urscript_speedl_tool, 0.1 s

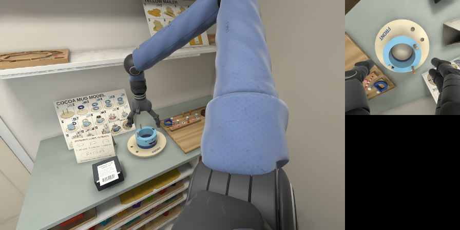R -164 503 706, 0 100 10, -99 -1 10, 140, tips 0 -82 177, 15 81 178, -15 81 178. Base. Head -60 32. Camera 663, 0 53 85, 100 0 0

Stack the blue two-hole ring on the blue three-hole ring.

speedl(in_tool([-0.024, -0.045, 0.002, 0.00, 0.00, 0.00]), a=5)
rq_move(18)
set_thumb([0.000, -0.013, -0.001])
set_index([0.000, 0.023, 0.000])
set_middle([0.000, 0.015, 0.000])
set_base([0.000, 0.000, 0.00])
set_head([0.00, 0.00])
